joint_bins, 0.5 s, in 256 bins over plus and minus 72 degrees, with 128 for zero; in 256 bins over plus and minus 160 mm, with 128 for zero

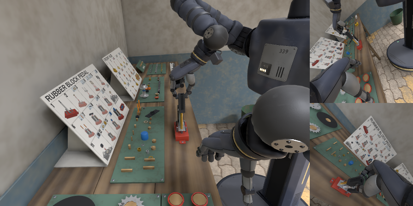R joints 125 16 -114 119 85 -88 113, 449 -71 185, -6 -17 -98, 94 -34 0, 9, tips 15 30 124, 16 62 125, 7 45 63, -10 43 56, -22 42 51. L joints 52 48 -29 92 99 -102 -59, 496 265 141, 1 0 -100, 11 99 0, 96, tips 15 12 123, 21 -106 124, 4 -106 125, -13 -107 122, -28 -104 102. Torso joints 642. Base. Camera 708 494 447, -24 -87 -42, -95 30 -7

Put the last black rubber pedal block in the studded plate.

127 128 127 128 127 128 129 0 129 127 128 128 128 128 128 128 128 128 128 128 128 128 128 128 128 128 128 128 128 128 255 128 128 128 128 128 128 128 128 128 128 128 128 128 128 128 128 128 128 128
